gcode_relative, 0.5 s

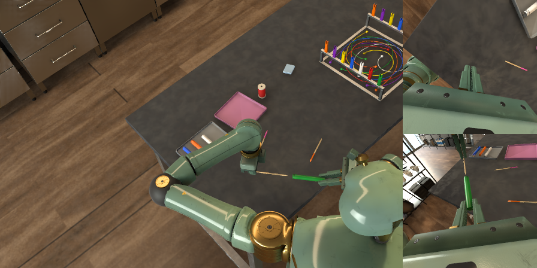R 377 125 105, -1 86 -50, 100 1 0, 14. L 376 349 114, 0 -1 -100, 100 0 0, 3. Camera -343 149 1399, 53 26 -81, 23 -96 -16

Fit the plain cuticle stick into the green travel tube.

T1 G91 G1 X0.0 Y-0.1 Z0.0 A0.0 B0.0 C0.0 S0.3
T2 G91 G1 X-0.9 Y-27.1 Z-0.3 A0.0 B0.0 C0.5 S0.0
